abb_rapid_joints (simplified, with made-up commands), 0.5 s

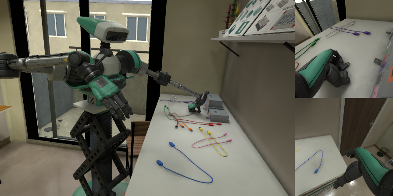R joints 68 106 -51 127 94 -54 57, 415 -338 321, 15 45 -88, 94 -34 0, 96, tips 15 -12 123, 21 106 124, 4 106 125, -13 107 122, -28 104 102. L joints 54 54 -65 39 44 -94 166, 378 685 -4, 9 46 -88, 98 -19 0, 16, tips 18 -25 106, 17 -69 107, 6 -44 75, -10 -40 66, -21 -39 60. Torso joints 342. Base. Camera 851 -860 568, -50 81 -29, 84 54 5
T_ROB_R: MoveAbsJ [67.6,105.9,-51.3,127.3,93.7,-53.9,56.7], v10, fine, tool0;
T_ROB_R: g_MoveTo 96.0;
T_ROB_R: Set_thumb [15.0,-12.0,123.1];
T_ROB_R: Set_index [21.1,105.6,124.2];
T_ROB_R: Set_middle [4.0,106.3,125.3];
T_ROB_R: Set_ring [-12.5,106.7,121.6];
T_ROB_R: Set_little [-28.1,104.4,102.2];
T_ROB_L: MoveAbsJ [54.1,53.6,-65.3,38.6,43.5,-93.6,166.4], v10, fine, tool0;
T_ROB_L: g_MoveTo 15.9;
T_ROB_L: Set_thumb [17.7,-25.2,106.1];
T_ROB_L: Set_index [17.4,-68.6,107.5];
T_ROB_L: Set_middle [6.3,-43.5,74.5];
T_ROB_L: Set_ring [-9.6,-39.9,66.3];
T_ROB_L: Set_little [-21.1,-39.0,59.7];
Set_torso [341.6];
Set_base [0.0,0.0,0.0];

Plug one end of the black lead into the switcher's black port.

T_ROB_R: MoveAbsJ [67.6,105.9,-51.3,127.3,93.7,-54.0,56.7], v10, fine, tool0;
T_ROB_L: MoveAbsJ [54.2,53.6,-65.3,38.4,43.5,-93.6,166.2], v10, fine, tool0;
T_ROB_L: g_MoveTo 8.5;
T_ROB_L: Set_thumb [17.5,-30.4,105.9];
T_ROB_L: Set_index [17.4,-63.7,107.4];
T_ROB_L: Set_middle [6.4,-43.1,74.5];
T_ROB_L: Set_ring [-9.7,-39.8,66.4];
T_ROB_L: Set_little [-20.8,-39.1,59.7];
